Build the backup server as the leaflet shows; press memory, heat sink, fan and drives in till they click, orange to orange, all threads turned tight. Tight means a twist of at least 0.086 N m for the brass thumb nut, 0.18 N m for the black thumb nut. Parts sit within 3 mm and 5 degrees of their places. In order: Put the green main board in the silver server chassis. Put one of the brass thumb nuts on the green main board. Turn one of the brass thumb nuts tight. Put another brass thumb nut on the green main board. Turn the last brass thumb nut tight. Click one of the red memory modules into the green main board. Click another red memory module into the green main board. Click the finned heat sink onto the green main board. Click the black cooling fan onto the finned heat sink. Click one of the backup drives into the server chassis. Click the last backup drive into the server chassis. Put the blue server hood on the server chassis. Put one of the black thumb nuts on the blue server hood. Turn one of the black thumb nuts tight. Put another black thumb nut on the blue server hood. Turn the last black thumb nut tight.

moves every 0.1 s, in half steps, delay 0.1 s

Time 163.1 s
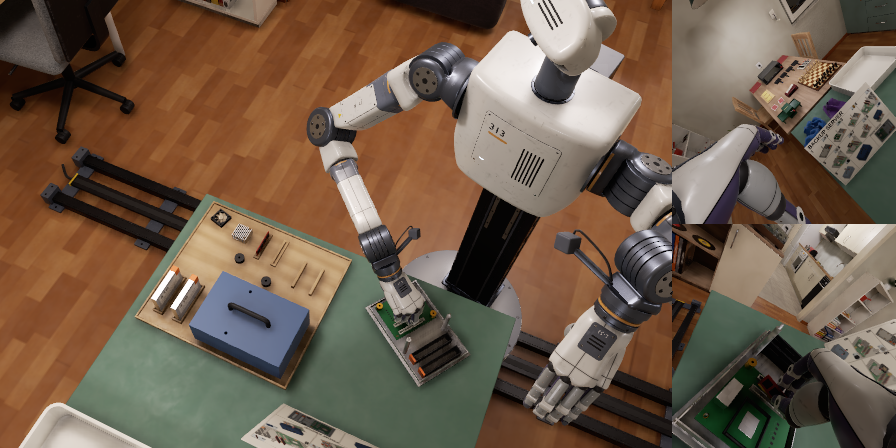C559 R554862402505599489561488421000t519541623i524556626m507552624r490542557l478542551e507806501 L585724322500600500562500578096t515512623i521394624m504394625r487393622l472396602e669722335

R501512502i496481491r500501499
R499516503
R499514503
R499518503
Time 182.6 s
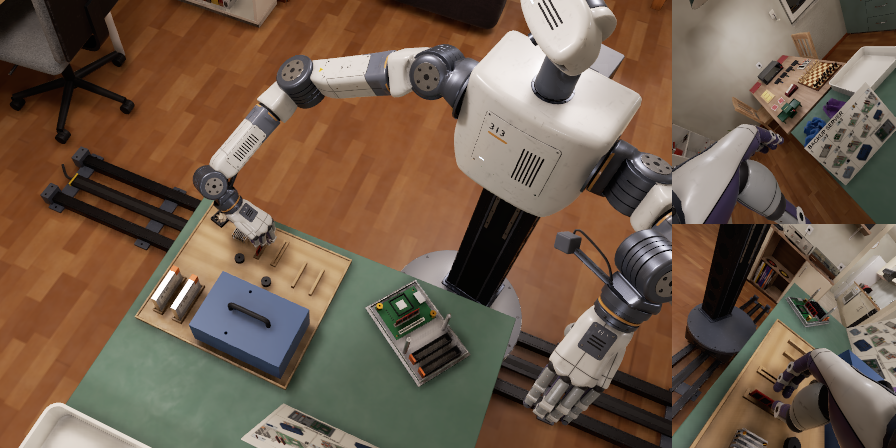C559 R463861454504600498590496457009t515535624i524559626m506559625r491540566l479539560e490780512 L585724322500600500562500578096t515512623i521394624m504394625r487393622l472396602e669722335

R501526497
R500520500t500504500i500494500m500496500
hold
R498504501500498500500t500504500i500493499m500495500
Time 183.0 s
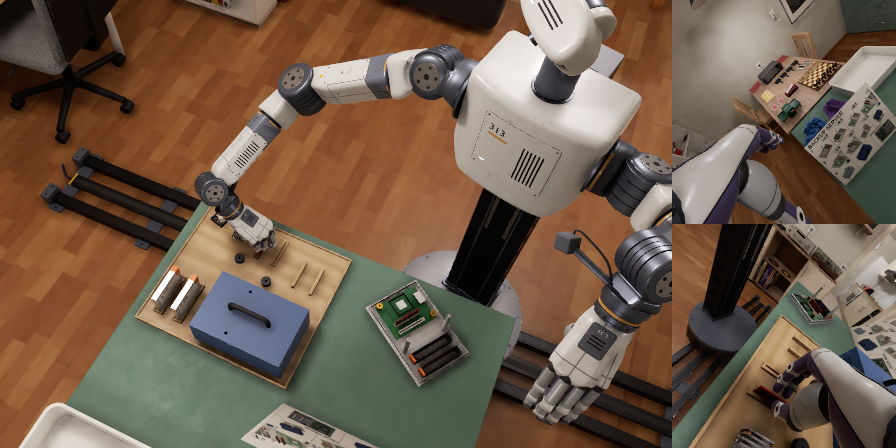C559 R463865454504600498591495458004t515537624i524556626m506556625r491540566l479539560e490783510 L585724322500600500562500578096t515512623i521394624m504394625r487393622l472396602e669722335

Rm500495500
Rt501500500i500499499m500495500
R500500500500502500500t501507498i499496499m500499499
Rt502518493i498492497m500495496r499500497l500500498
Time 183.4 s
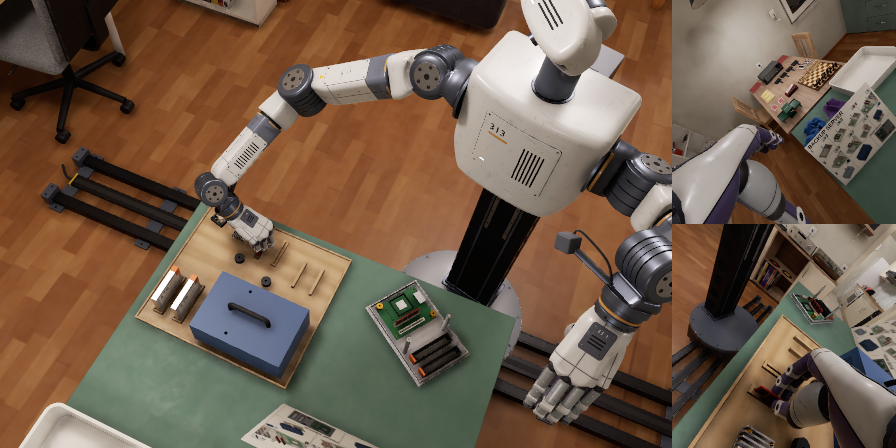C559 R463865454504600498591495458002t515536625i524554625m506553626r491540566l479539560e490783510 L585724322500600500562500578096t515512623i521394624m504394625r487393622l472396602e669722335

R500494500t503527488i497488495m499491494
R500486500t503527488i496486494m499489494l501500497
R500476500r500500497
R500474500t503525489l501501498
